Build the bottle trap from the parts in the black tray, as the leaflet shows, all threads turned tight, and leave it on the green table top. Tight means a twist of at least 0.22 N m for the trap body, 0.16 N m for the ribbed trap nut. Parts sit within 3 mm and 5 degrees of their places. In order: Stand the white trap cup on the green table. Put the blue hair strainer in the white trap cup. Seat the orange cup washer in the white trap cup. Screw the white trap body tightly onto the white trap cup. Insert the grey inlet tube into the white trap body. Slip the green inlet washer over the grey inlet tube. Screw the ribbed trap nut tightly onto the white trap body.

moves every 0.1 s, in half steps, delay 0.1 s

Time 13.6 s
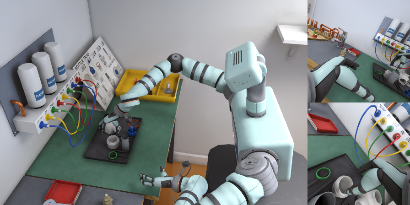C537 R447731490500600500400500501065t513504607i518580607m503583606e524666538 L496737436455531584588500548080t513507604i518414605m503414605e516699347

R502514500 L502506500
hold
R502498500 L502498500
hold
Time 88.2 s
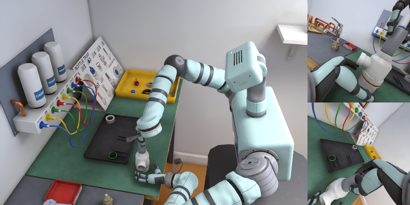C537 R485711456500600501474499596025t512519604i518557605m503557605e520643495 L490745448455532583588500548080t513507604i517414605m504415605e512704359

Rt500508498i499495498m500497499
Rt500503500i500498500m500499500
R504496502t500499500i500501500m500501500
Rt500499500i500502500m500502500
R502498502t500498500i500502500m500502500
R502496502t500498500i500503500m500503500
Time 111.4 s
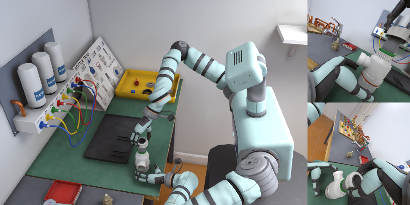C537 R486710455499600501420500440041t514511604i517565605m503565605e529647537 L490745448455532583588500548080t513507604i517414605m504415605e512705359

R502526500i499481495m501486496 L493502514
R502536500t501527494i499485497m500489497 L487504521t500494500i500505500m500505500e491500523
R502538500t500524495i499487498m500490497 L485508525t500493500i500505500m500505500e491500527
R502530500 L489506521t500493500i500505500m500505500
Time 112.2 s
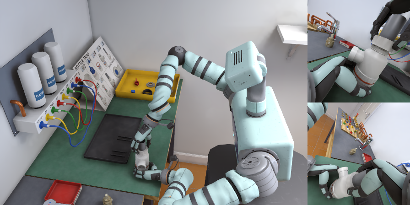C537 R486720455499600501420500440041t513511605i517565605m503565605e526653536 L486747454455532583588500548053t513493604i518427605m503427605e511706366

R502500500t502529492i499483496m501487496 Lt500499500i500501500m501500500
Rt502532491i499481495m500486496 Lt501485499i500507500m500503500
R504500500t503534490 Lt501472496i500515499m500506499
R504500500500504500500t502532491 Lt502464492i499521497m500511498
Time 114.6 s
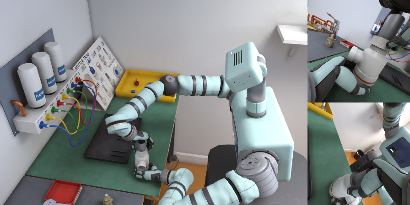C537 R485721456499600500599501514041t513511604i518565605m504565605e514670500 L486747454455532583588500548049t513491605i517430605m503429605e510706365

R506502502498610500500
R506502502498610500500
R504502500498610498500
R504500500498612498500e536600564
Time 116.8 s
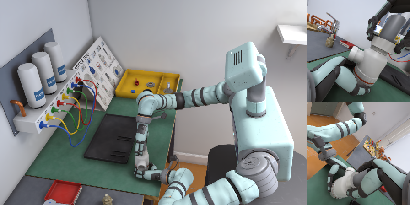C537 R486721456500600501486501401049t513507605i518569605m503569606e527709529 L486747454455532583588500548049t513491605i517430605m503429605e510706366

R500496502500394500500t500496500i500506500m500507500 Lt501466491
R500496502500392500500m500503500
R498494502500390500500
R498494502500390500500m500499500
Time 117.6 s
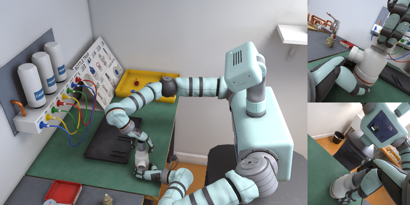C537 R485721456500600500600500494059t513503605i518574606m503575606e514672504 L486747454455532583588500548049t512491605i517430605m503429605e510706366

R500496500502390502500
R500498500502390502500
R500500500500390500500e512460455
R502500500500390500500
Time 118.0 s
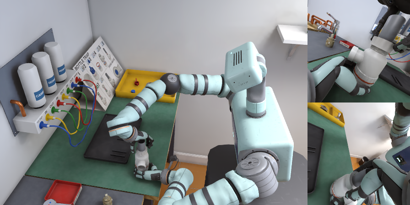C537 R484720456500600500572500569058t513504605i518574606m503575606e516660490 L486747454455532583588500548049t512491605i517430605m503429605e510706366

R502498500502390500500
R502496500502392500500e507466510
R502496500500392500500
R502498500500394500500
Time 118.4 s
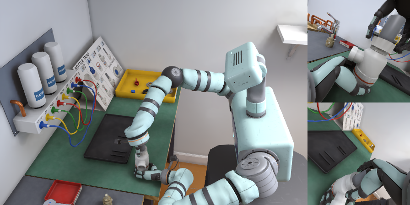C537 R484720456500600501496499600058t513504605i518574606m503575606e518651492 L486747454455532583588500548049t512491605i517430605m503429605e510706366

R504498498500394500500
R504498498500392498500e503484562
R504496498500394498500
R504496500500394500500
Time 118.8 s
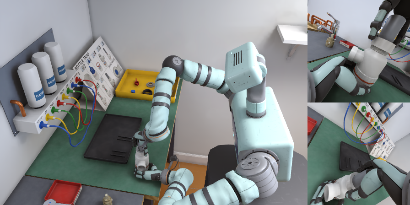C537 R484721455500600501424499565058t513504605i518574606m503575606e519646505 L486747454455532583588500548049t512491605i517430605m503429605e510706365

R506496502500394500500
R506498502500392498500
R504498502498392498500
R502498502498396498500
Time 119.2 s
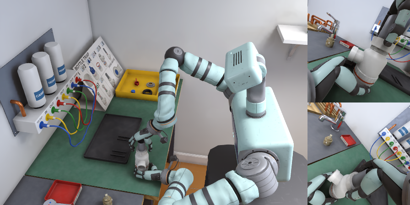C537 R485720455500600501401500487058t513504605i518574606m503575606e523647525 L486747454455532583588500548049t512491604i517430605m503429605e510706365

R502498502498412498500
R502498502498434500500
R500498502498464500500
hold
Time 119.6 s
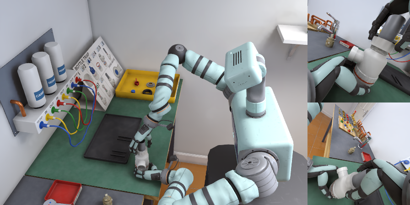C537 R485720455499600500420500440058t513504605i518574606m503575606e526650535 L486747454455532583588500548049t512491604i517430605m503429605e510706365

hold
hold
R502498500500500500500t500505500i500495500m500494500
Rt500510500i500490500m500489500
R502500500t500511500i500489500m500488500
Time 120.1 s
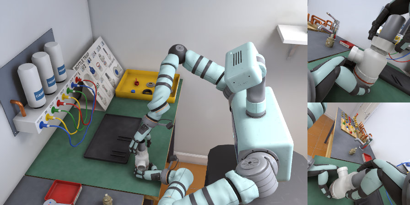C537 R485721455499600500420500439053t513506605i518572606m503572606e526650535 L486747454455532583588500548049t512491605i517430605m503429605e510706365

R502498500500504500500t500511500i500489500
R502498500500522500500t500499500i500499500m500499500
R502498500500546500500t501509499i500495499m500497499
R500498500500576500500t502519497i500489498m500493498
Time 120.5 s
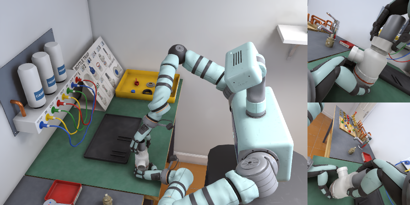C537 R485721455500600500414500449044t512509605i518566606m503566606e525650533 L486747454455532583588500547049t512491604i517430605m503429605e510706365

R500498500500598500500t502526494i499485496m500491497
R502498500500606500500t502525495i499485497
R502498500500608502500t502526494i499483496m501489497
R502498502502610502500
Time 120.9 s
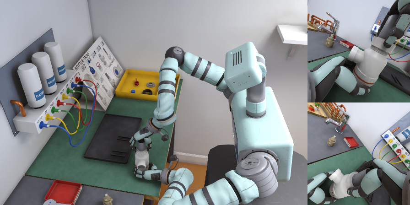C537 R485721455500600499402501520041t513511605i518565605m503566605e521646515 L486747454455532583588500547049t512491604i517430605m503429605e510706366

R502498502502610500500
R504498502500608500500
R504498502500608500500e490526432
R504498502502608500500
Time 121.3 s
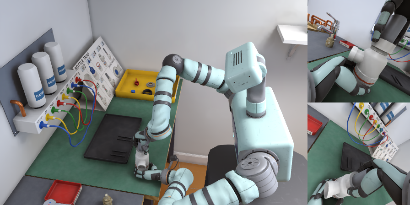C537 R485721456500600500449500586041t513511605i518565605m504566605e518648498 L486747454455532583588500548049t512491604i517430605m503429605e510706366

R504498502500608500500
R504498502500608502500
R504498502500608502500e491546476
R504498502500606500500
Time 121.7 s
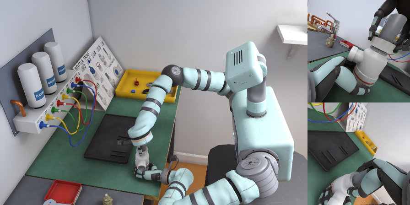C537 R485721456499600500530500595041t513511605i518565605m504566605e517656490 L486747454455531583588500548049t512491604i518430605m503429605e511706366

R504500504500606500500
R506500502498606500500
R506498502498606500500 Lt503466491i500522496
R504500502500608500500
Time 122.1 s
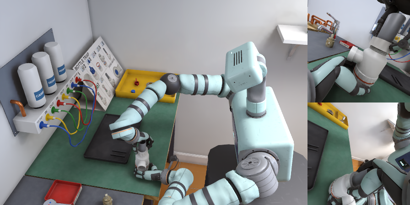C537 R486721455500600500590500543041t513511605i518565605m504566605e515666496 L486747454455531584588500548049t512491604i518430605m503429605e511706365

R504500502500608500500e496578574
R504500502500606502500
R504500500498608502500
R502498500498608500500
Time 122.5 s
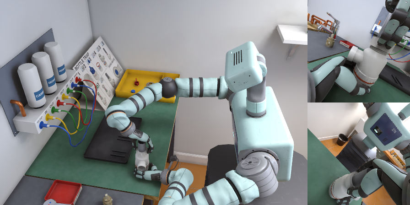C537 R486721455499600501593501463041t513511605i518564605m504565605e515684513 L486747454455532583588500548049t513491605i518430605m503429605e511706365

R502498500498608500500
R502498498498608502500e539596552
R502498498498610502500
R500498498498610500500
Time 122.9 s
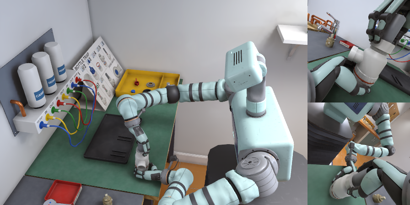C537 R486721455500600501535501406041t513511605i518564605m504565605e524704525 L486747454455532583588500547049t513491605i518430605m503429605e511706365

R500498498498606500500e537562516
R500498498500590502500
R502496498500570502500
R502496498498538500500
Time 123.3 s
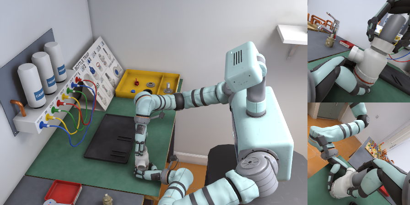C537 R485721455500600501463501407041t513511605i518564605m504565605e530713528 L486747454455532583588500547049t513491605i518430605m503429605e511706366

R502496498498512500500
hold
hold
R502496500t501520497i499488498m500492499
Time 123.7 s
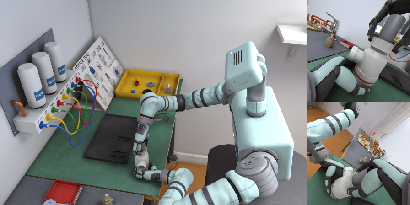C537 R485721455500600500453500412042t513511605i518565605m504566606e530714528 L486747454455532583588500548049t513491605i518430605m503429605e511706366

Rt500507500i500496500m500497500
Rt500499500i500501500m500501500
R502496500500496500500t500499500i500501500
R502496500500478500500t500499500i500502500m500502500
R502496500500454500500t500499500i500502500m500503500
R504496500502422500500t500496500i500506500m500506500
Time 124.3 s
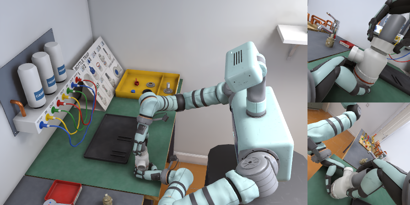C537 R486721455500600500464500407046t513508605i518566605m503567606e529712528 L486747454455532583588500548049t513491605i518430605m503429605e511706366

R504498502502398500500t499494500i500508500m500507500
R504498502500388500500e460434472
R504496500500386500500t500498500
R504496500500386500500t500501500
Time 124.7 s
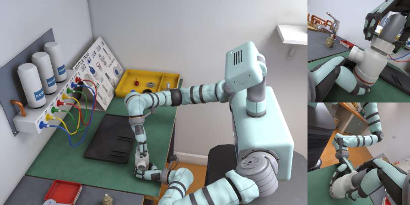C537 R486721455500600501539501408059t513502605i518574605m503574606e521698523 L486747454455532583588500548049t513491605i518430605m503429605e511706366

R502496502500386500500
R502496502500386500500
R502496502500386500500
R502496500500386500500
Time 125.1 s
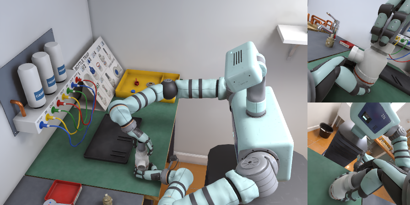C537 R486721456500600500596500471058t513504605i518574605m503574606e514676507 L486747454455532583588500548049t513491605i518430605m503429605e511706366

R500496500500384502500
R502496502500384502500
R502496502502384502500
R502498504502384500500e510458465
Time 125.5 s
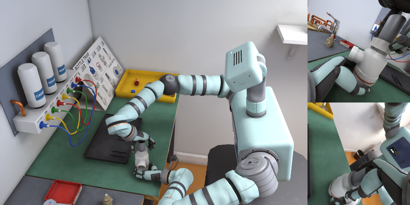C537 R485721456500600500584500554058t513504605i518574605m503574606e516660491 L486747454455532583588500548049t513491605i518430605m503429605e511706366

R502498502502384500500
R500498502500384500500
R502498502500386500500
R502498500500388500500e504472538
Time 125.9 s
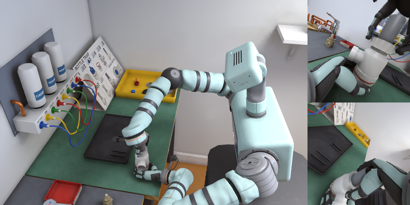C537 R485721456500600500511500599058t513504605i518574605m503574606e518651493 L486747454455532583588500548049t513491605i518430605m503429605e511706366

R500496500500388500500
R500496500500386500500
R502496500500388500500
R504498500500388498500e507496586
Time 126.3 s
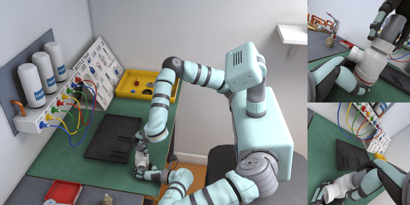C537 R485721456500600501430499572058t513504605i518574605m503574606e519645506 L486747454455532583588500548049t513491605i518430605m503429605e510706366

R504498498500388498500
R502498500500388500500
R502498500498390500500
R502498500498408498500
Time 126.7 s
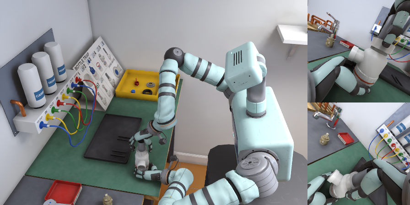C537 R485721455500600501400500493058t513504605i518574605m503574606e523647526 L486747454455532583588500548049t513491605i518430605m503429605e510706365

R502496502498432498500
R500496500498462500500
hold
hold
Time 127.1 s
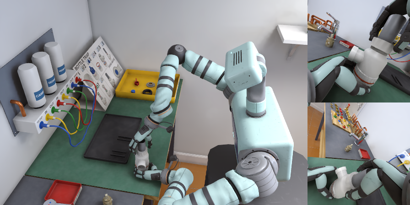C537 R485721455499600500413499451058t513504605i518574605m503574606e525650533 L486747454455532583588500548049t513491605i518430605m503429605e510706365

R502498500
Rt500501500i500497500m500497500
R502500500t500507500i500492500m500492500
R502500500t500510500i500488500m500488500
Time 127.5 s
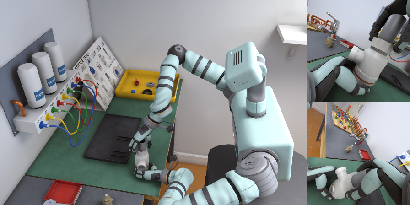C537 R485721455499600500412499452054t513505605i518572605m504572606e525650533 L486747454455532583588500548049t513491605i518430605m503429605e510706366

Rt500510500i500488500m500488500
R502498500500504500500t500497500i500495500m500494500
R502498500500522500500t500505499m500499499
R502498502500546500500t501520497i499490498m500496498
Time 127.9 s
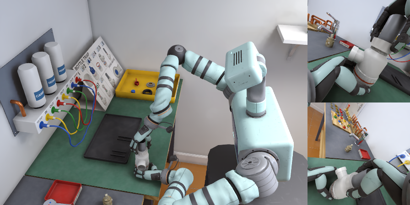C537 R485721455499600500409500458045t512507605i518564606m503564606e525650532 L486747454455532583588500548049t512491605i518430605m503429605e510706366

R502498502500578500500t503533493i499483496m500492497
R502498500500602500500t503533492i499481495m500489497
R500498500500612500500t503534491i499477494m501485496
R502498500502616500500m501485496
